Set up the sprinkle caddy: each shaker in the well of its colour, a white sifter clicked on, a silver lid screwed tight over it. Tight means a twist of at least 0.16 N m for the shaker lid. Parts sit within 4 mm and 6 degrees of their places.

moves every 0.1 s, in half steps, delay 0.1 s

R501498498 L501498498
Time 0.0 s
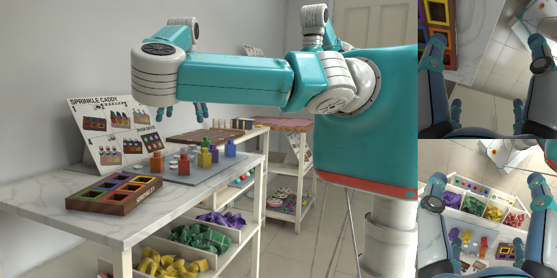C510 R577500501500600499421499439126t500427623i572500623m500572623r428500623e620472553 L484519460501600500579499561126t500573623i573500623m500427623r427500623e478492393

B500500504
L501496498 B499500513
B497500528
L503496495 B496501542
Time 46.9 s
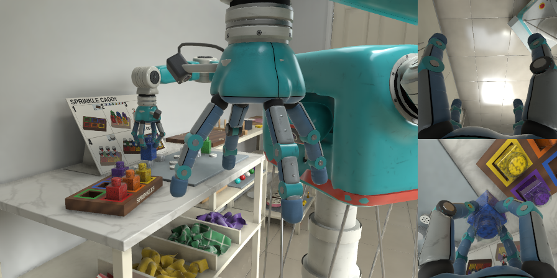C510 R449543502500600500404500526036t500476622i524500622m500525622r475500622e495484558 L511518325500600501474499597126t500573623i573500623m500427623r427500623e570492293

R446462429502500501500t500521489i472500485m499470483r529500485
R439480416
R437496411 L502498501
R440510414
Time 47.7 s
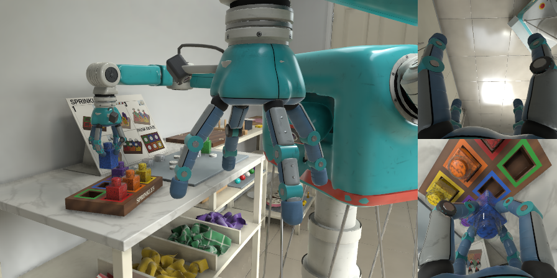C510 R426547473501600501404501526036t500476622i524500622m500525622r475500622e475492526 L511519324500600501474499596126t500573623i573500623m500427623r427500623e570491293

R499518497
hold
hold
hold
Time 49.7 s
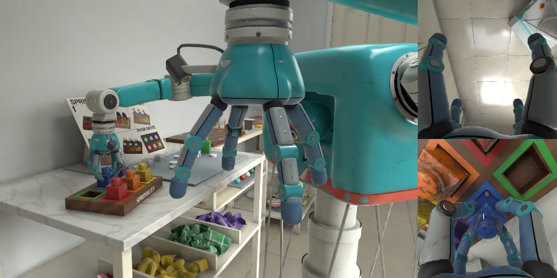C510 R426563473500600500404500527036t500476622i524500622m500525622r475500622e475500524 L511519325500600501474499596126t500573623i573500623m500427623r427500623e570491293

Ri472501485m499469482r529501485
hold
Rt500522489i472501485m499469482r529501485
Rt500517492i478501490m499476488r523501490
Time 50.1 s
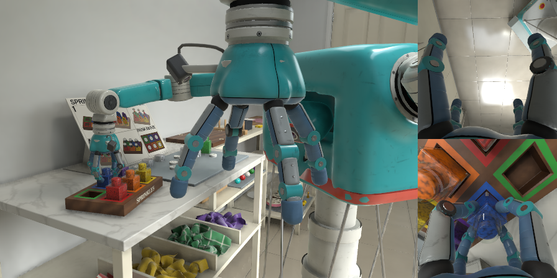C510 R426563473500600500404500527036t500476622i524500622m500525622r475500622e475500524 L511519325500600501474499596126t500573623i573500623m500427623r427500623e570491293

R502498501t500506498i492500498m500491497r508500498
R500496500t500499500i501500500m500501500r499500500
R500494500t500498500i502500500m500502500r498500500
R503488499t500497500i503500500m500503500r497500500
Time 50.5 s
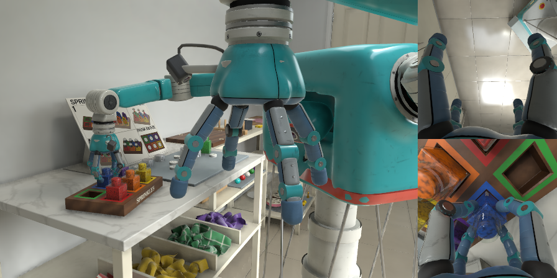C510 R426562473500600500404500527041t500473623i526500622m500527623r472500623e475500524 L511519325500600501474499596126t500573623i573500623m500427623r427500623e570491293

R502466501t500497500i503500500m500503500r497500500
R502442501
R508420506t500498500i503500500m500503500
R516412517t500498500r499500500e505450522
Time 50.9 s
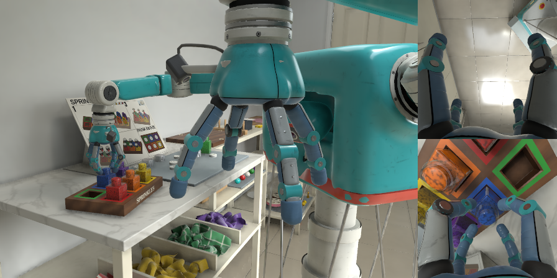C510 R426552473500600500404500527046t500470623i529500622m500529623r470500623e475495526 L511519325500600501474499596126t500573623i573500623m500427623r427500623e570491293

R544432546i503500500r499500500
R572462576m500501500r499500500
R583484593
R582494595499498497500r499500500
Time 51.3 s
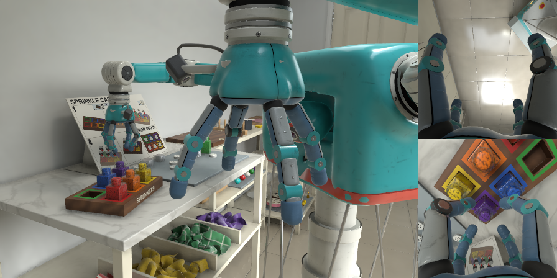C510 R442542489499600500404499527049t500469623i531500623m500531623r469500623e483487544 L511519325500600501474499596126t500573623i573500623m500427623r427500623e570491293

R578496595
R576498598
R574498602
R571496600
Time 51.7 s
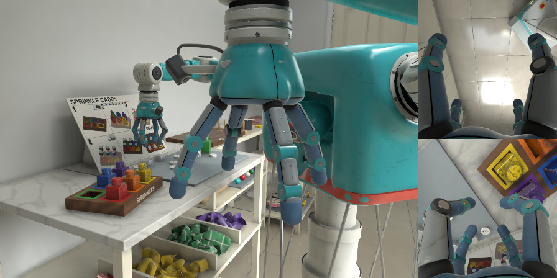C510 R456543507500600500403500526049t500469623i532500623m500531623r468500623e501482563 L511519325500600501474499596126t500573623i573500623m500427623r427500623e570491293

R567496603
R564498605
R561498606501498498500
R558496607
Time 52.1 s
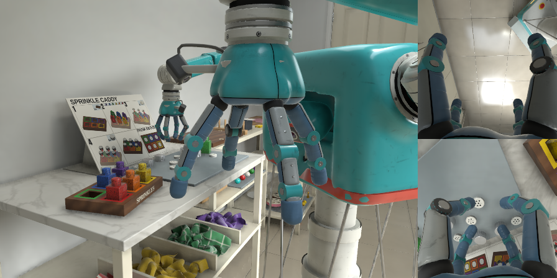C510 R472543533500600500403500525049t500469623i532500623m500531623r468500623e525471574 L511519325500600501474499596126t500573623i573500623m500427623r427500623e570491293

R555496610e604452511
R549498612498500499500e598460504
R547498613e588468499
R544496614
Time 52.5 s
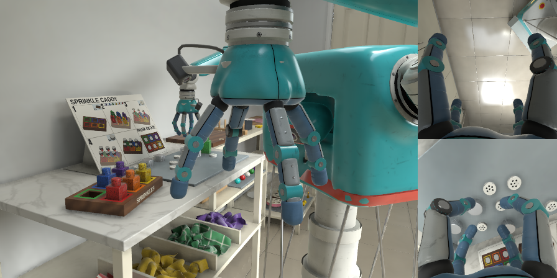C510 R484543557500600499403500525049t500469623i532500623m500531623r468500623e546462575 L511519325500600501474499596126t500573623i573500623m500427623r427500623e570492293

R540496614
R536498616500498500500
R533500617
R531500616
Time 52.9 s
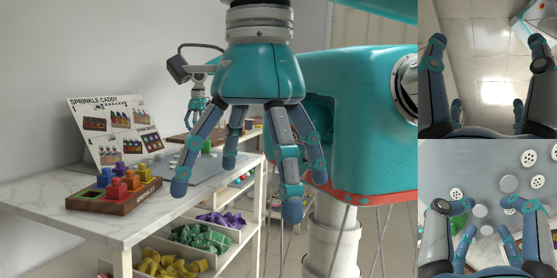C510 R491543579499600499403500524049t500469623i532500623m500531623r468500623e556458573 L511519325500600501474499596126t500573623i573500623m500427623r427500623e570492293

R525502606
R519506592e499514506
R514514567e494516508
R509516545
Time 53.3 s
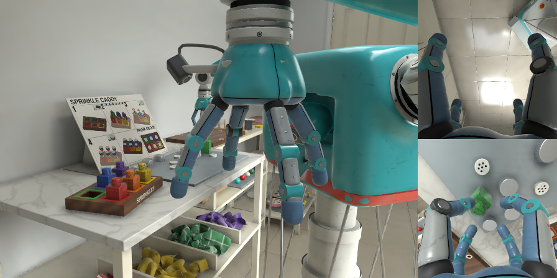C510 R497545599500600499403500524049t500469623i532500623m500531623r468500623e557460574 L511519325500600501474499596126t500573623i573500623m500427623r427500623e570492293

R505510522
R501500507
hold
hold
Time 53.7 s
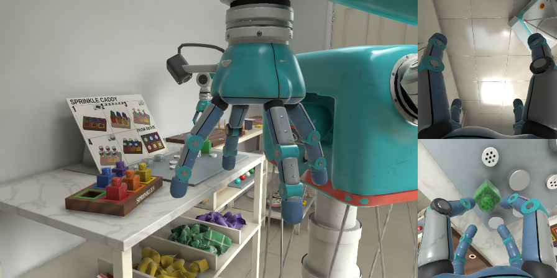C510 R497546602500600500403500524049t500469623i532500623m500531623r468500623e556461575 L511519325500600501474499596126t500573623i573500623m500427623r427500623e570492293

hold
hold
R501498498
R501500498
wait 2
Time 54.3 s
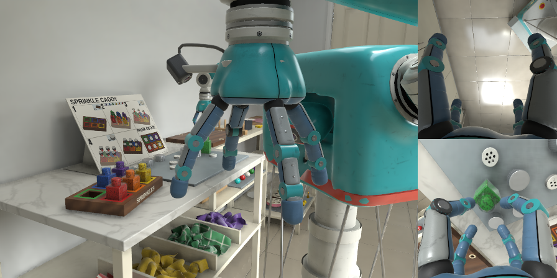C510 R497547602500600500403500524049t500469623i532500623m500531623r468500623e556461575 L511519325500600501474499596126t500573623i573500623m500427623r427500623e570492293

R500496500500498500500
hold
R501512498500500500500t500497500i503500500m500503500r497500500
R504540497500502500500
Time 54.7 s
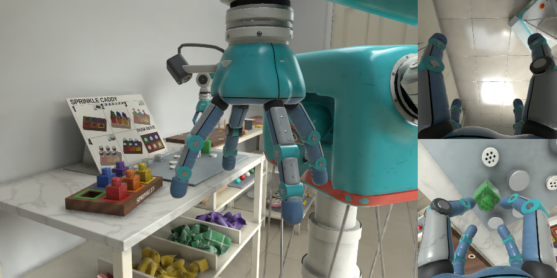C510 R497548601500600500403500523050t500469623i532500623m500532623r468500623e555461575 L511519325500600501474499596126t500573623i573500623m500427623r427500623e570492293

R504558497r498500500
R504556497500502500500
R503542499
R502526501
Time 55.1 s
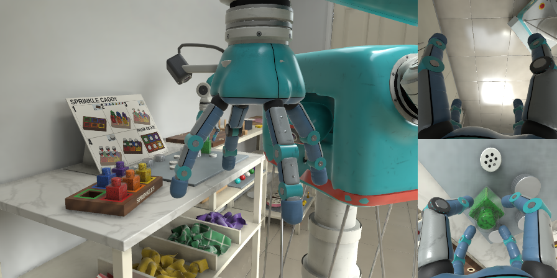C510 R497560601500600500403500525054t500466623i534500623m500534623r466500623e550464576 L511519325500600501474499596126t500573623i573500623m500427623r427500623e570492293

R502512501
hold
R500498500
hold
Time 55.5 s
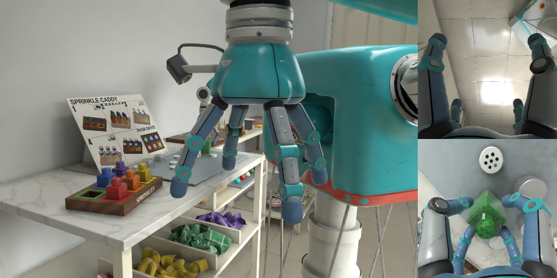C510 R497562601500600500403500525055t500466623i534500623m500534623r466500623e549464576 L511519325500600501474499596126t500573623i573500623m500427623r427500623e570492293

hold
Rt500507500i493500500m500492500r509500500
Rt500502500i497500500m500496499r504500499
Rt500511497i484500496m500484495r517500495
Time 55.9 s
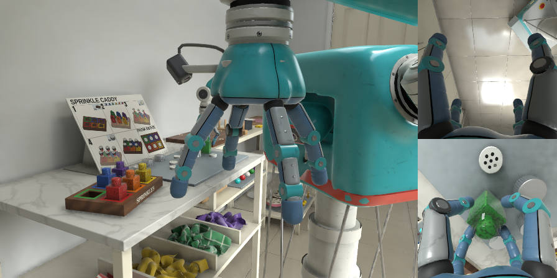C510 R497562601500600500403500525047t500470623i531500623m500530623r470500623e549464576 L511519325500600501474499596126t500573623i573500623m500427623r427500623e570492293

Rt500504500i496500500m500496500r505500500
R502494501t500503501i497500501r498500501
R500488500t500504499i493500498m500494499r507500498
R499468497t500514494i478500490m500478490r523500489
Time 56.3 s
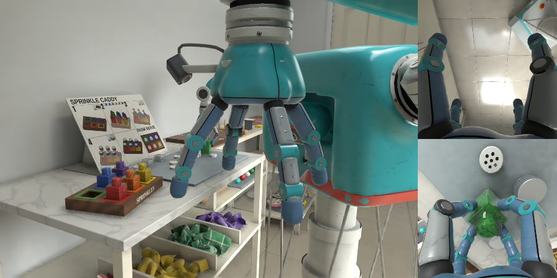C510 R497561601500600500403500525040t500473623i527500623m500526623r473500623e549464576 L511519325500600501474499596126t500573623i573500623m500427623r427500623e570492293

R496444496t500523487i467500480m500467479r534500479
R485420486t500523487i467500480m500467479r533500479
R470408470t500522488i468500481m500468480r532500481
R448416447
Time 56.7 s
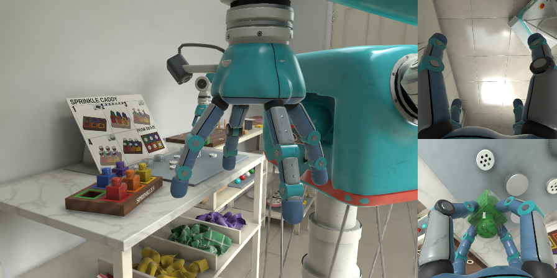C510 R492543596500600500403500525036t500475621i525500621m500524621r476500621e554461575 L511519325500600501474500596126t500573623i573500623m500427623r427500623e570492293

R431438428
R419464411501500498500
R418486405
R420494400
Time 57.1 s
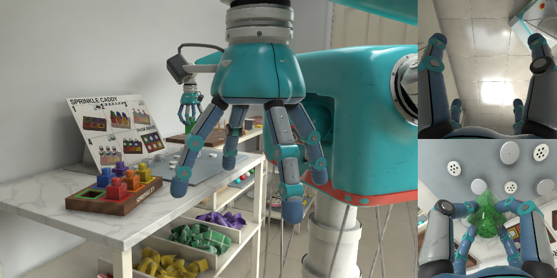C510 R474537577501600500403501525036t500475621i525500621m500524621r476500621e545463575 L511519325500600501474499596126t500573623i573500623m500427623r427500623e570492293

R423496399
R426496396
R428496393499502502500
R431496392
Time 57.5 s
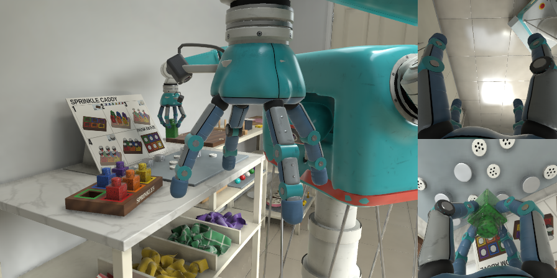C510 R457537554501600500403501526036t500475621i525500621m500524621r476500621e528471575 L511519325500600501474499596126t500573623i573500623m500427623r427500623e570492293

R435496392501500503500
R440496387e410530462
R443494385
R446494384
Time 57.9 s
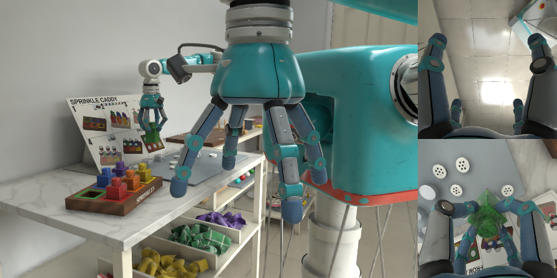C510 R445537533500600500403500526036t500475621i525500621m500524621r476500621e508478568 L511519325500600501474499596126t500573623i573500623m500427623r427500623e570492293

R449496383i468501481r531501482
R452496380
R458496378
R462496378e435510414
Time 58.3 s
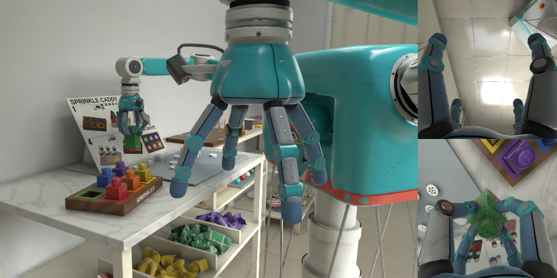C510 R432538504501600500403501526036t500475621i525500621m500524621r476500621e490484552 L511519325500600501474499596126t500573623i573500623m500427623r427500623e570492293

R465494378499502502500
R469494375
R473498375
R476502374i468501481m501468480r531501483
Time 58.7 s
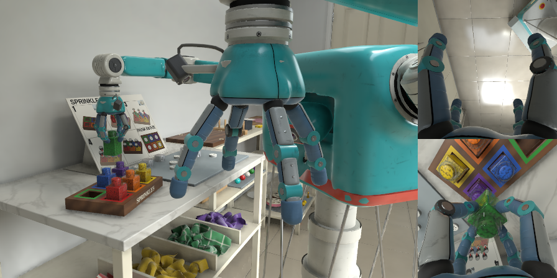C510 R424538477501600500404501527036t500475621i525500621m500524621r476500621e477486530 L511519325500600501474500596126t500573623i573500623m500427623r427500623e570492293

R480510378
R486526394
R492540418
R496544449
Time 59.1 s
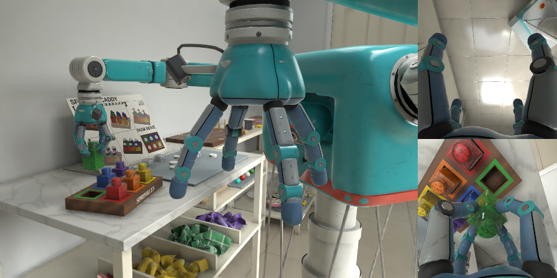C510 R421545456501600500404501527036t500475621i525500621m500524621r476500622e472491508 L511519325500600501474499596126t500573623i573500623m500427623r427500623e570492293

R500540478e497518474
R501522494i468501481m501468479r531501483
Ri468501481m501468479r531501483
R502496501i468501481m501468479r531501483
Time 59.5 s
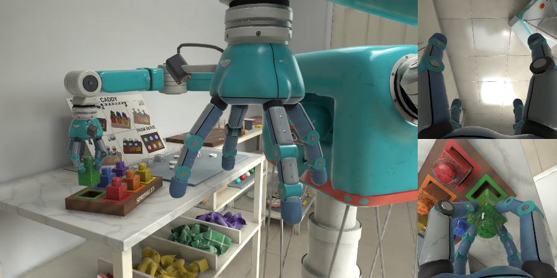C510 R420550454500600500404500527035t500475621i525500621m500524621r476500622e472493504 L511519325500600501474499596126t500573623i573500623m500427623r427500623e570492293

Ri468501481m501468479r531501483
Ri468501481m501468479r531501483
Ri468501481m501468479r531501483
Ri468502481m501468479r531502483
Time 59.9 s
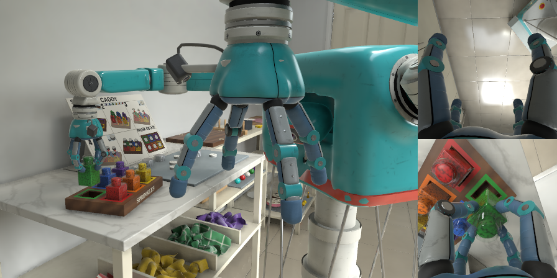C510 R420550454500600500404500527035t500475621i525500621m500524621r476500622e472493504 L511519325500600501474499596126t500573623i573500623m500427623r427500623e570492293

Ri468502481m501468479r531502483
Ri468502480m501468479r531502483
Ri468502480m501468479r531502483
Ri468502480m501468479r530502483
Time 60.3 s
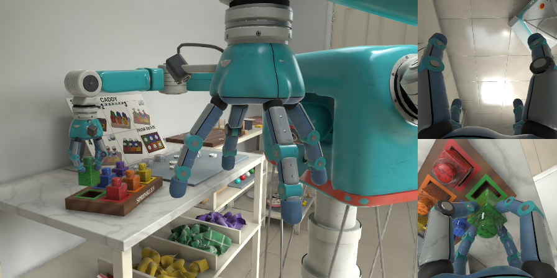C510 R420550454500600500404500527035t500475621i525500621m500524621r476500622e472493505 L511519325500600501474499596126t500573623i573500623m500427623r427500623e570492293

Ri468502481m501468479r531502483
R504508502i468502481m501468479r531502483
R506528501i468502481m501468479r530502484
R506538501i468502481m501468479r530502484
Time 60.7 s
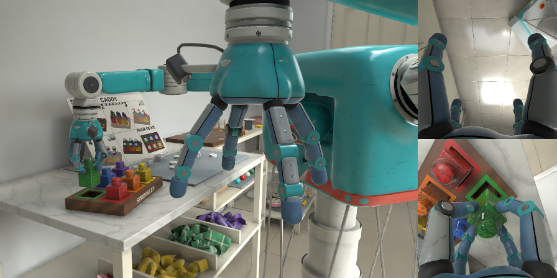C510 R421553454500600500404500527035t500475621i525500621m500524621r476500622e472495505 L511519325500600501474499596126t500573623i573500623m500427623r427500623e570492293

R504534502i468502481m501468479r530502484
R502526501i468502481m501468479r530502484
R503524499i468502481m501468479r530502484
R503522499i468502481m501468479r530502484
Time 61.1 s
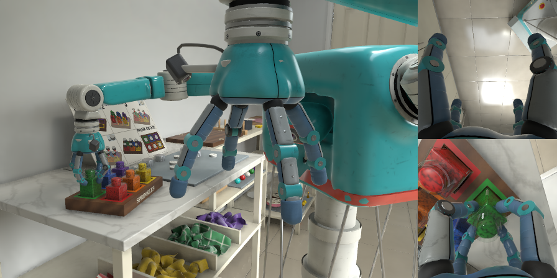C510 R421560454500600500404500527035t500475621i525500621m500524621r476500622e472499504 L511519325500600501474499596126t500573623i573500623m500427623r427500623e570492293

R502516501i468502481m501468479r530502484
R502508501i468502481m501468479r530502484
Ri468502481m501467479r530502484
Ri468502481m501467479r530502484
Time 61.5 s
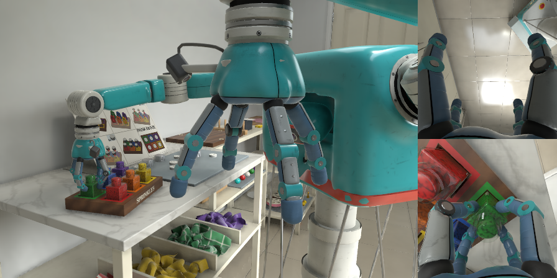C510 R421563454500600500404500527035t500475621i525500621m500524621r476500622e472500504 L511519325500600501474499596126t500573623i573500623m500427623r427500623e570492293

Ri468502481m501467479r530502484
Ri468502481m501467479r530502484
Rt500512495i482501493m501482492r516501494
R502498501t500500499i499500500m500499500r501500500
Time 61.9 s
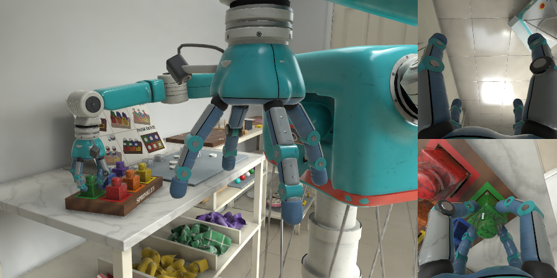C510 R421563454500600500404500527036t500475622i525500622m500524621r475500622e472500504 L511519325500600501474499596126t500573623i573500623m500427623r427500623e570492293

R502496501t500499500i501500500m500501500r499500500
R502494501t500498500i502500500m500502500r498500500
R502482501t500498500r498500500 L503496499
R502460501i501500500m500501500
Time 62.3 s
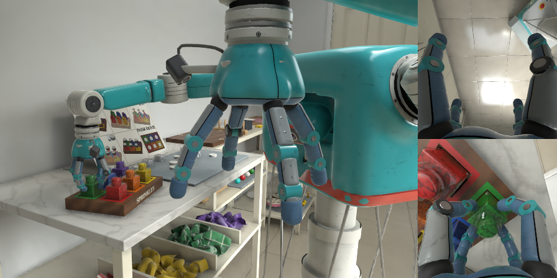C510 R421562454500600500404500527041t500472622i528500622m500527622r473500622e472500504 L511519324500600501474499596126t500573623i573500623m500427623r427500623e570492293

R501436503
R503418508502500501500m500501500r498500500e499452511
R505428534t500499501i502500501m500503501r497500501
R511460577500500500500t500498501i503500501m500503501
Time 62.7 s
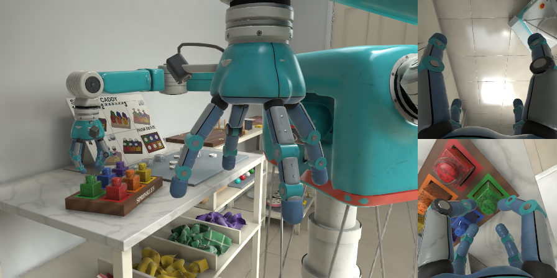C510 R422547457500600500404500527043t500471622i528500622m500528622r471500623e472491508 L511519324500600501474499596126t500573623i573500623m500427623r427500623e570492293

R516486606498490499500t500498501i503500501m500503501
R517494614500476500500t500498501m500502501r498500500
R516496611501460498500
R516496611501444498500i501500500m500501500
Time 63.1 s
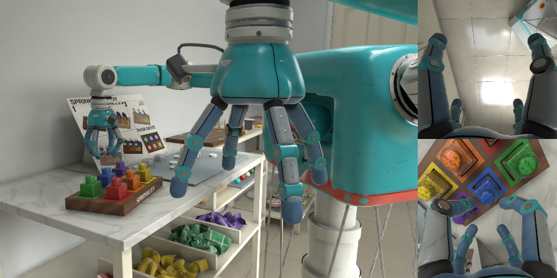C510 R426545484500600500400500504049t500469623i531500623m500531623r469500623e477490531 L511519324500600501474499596126t500573623i573500623m500427623r427500623e570492293

R516496611501442498500m500501500e538488586
R516496611501452498500e543484580
R517496609498468499500e544486573
R516498611 L502496501
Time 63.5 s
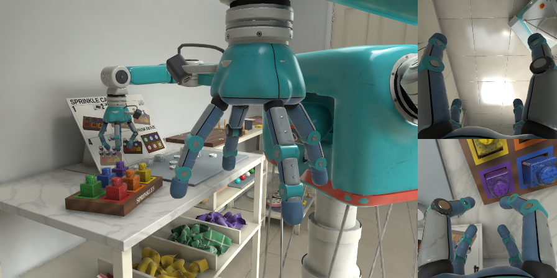C510 R430545508500600500404500473050t500468623i531500623m500531623r468500623e487487549 L511519324500600501474499596126t500573623i573500623m500427623r427500623e570492293

R515502613
R516508611501500498500
R514520597
R512538580
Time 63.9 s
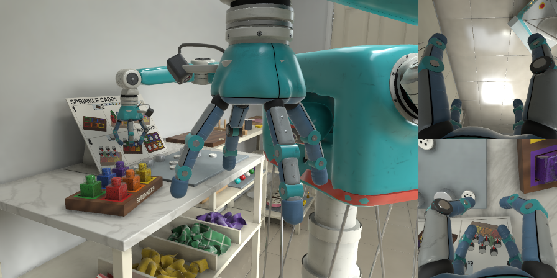C510 R434549530500600500404500473050t500468623i531500623m500531623r468500623e497486560 L511519325500600501474499596126t500573623i573500623m500427623r427500623e570492293

R508546555
R505542530
R502530510
R502512501
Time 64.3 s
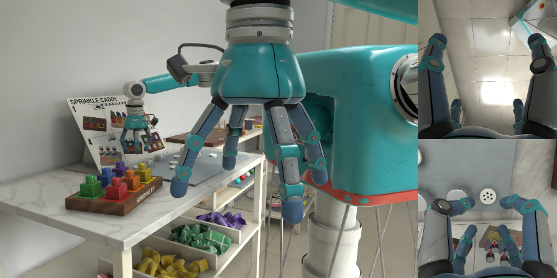C510 R434558536500600500404501473050t500468623i531500623m500531623r468500623e499489563 L511519325500600501474499596126t500573623i573500623m500427623r427500623e570492293

hold
hold
hold
R504522497t500503499i497500499m500496499r504500499
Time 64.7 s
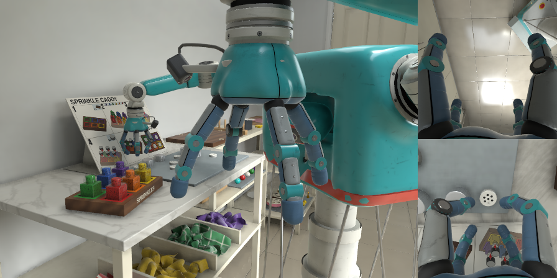C510 R434558536500600500404500473050t500468623i531500623m500531623r468500623e499489563 L511519325500600501474499596126t500573623i573500623m500427623r427500623e570492293

R507548495t500511497i486500496m500485496r515500496
R507556495t500504499i495500499m500495499r505500499
R504544497499500502500t500511497i484500495m500485495r515500495e492512494
R503530499t500496502i505500502m500506502r494500502e494506495
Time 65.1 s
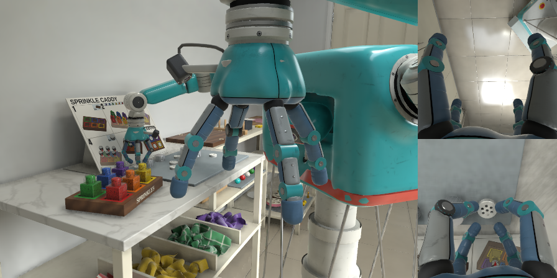C510 R435570535500600500404500473029t500478621i520500620m500520620r480500620e498493562 L511519324500600501474499596126t500573623i573500623m500427623r427500623e570491293

R500516500e498510499
Rr491500503e500510500
hold
hold
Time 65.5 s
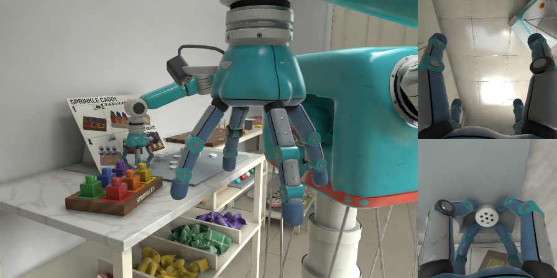C510 R435571535500600500404500473042t500472623i527500623m500528623r472500623e498494562 L511518324500600501474499596126t500573623i573500623m500427623r427500623e570491293

hold
R502500501
R502502501
R502504501
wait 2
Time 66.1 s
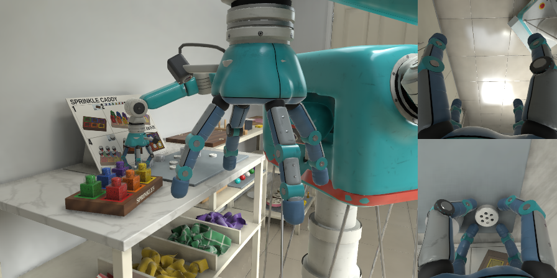C510 R435572535500600500404500473043t500472623i528500623m500528623r472500623e498495562 L511519324500600501474499596126t500573623i573500623m500427623r427500623e570492293

Rt500508500i492500500m500492500r508500500
Rt500502500i498500500m500498500r502500500
Rt500506498i493500498m500492498r507500498
Rt500511496i488500495m500487495r512500495
Ri489500496m500488496r511500496
